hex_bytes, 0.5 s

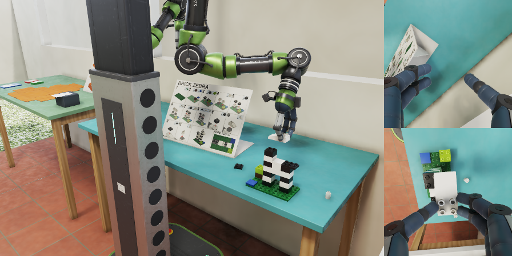R 295 385 949, 3 100 3, 65 -5 76, 25, tips 0 -22 144, 12 20 146, -12 19 146. L -61 172 1635, 0 100 -1, 9 1 100, 50, tips 0 34 145, 12 -33 146, -12 -33 146. Base. Camera 581, -1 35 94, 100 2 0

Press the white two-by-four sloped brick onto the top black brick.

7DB7FF812800800800EB08008008008008008008008008007DB7E57F68008008009B28008008008008008008008008007FF9B1800
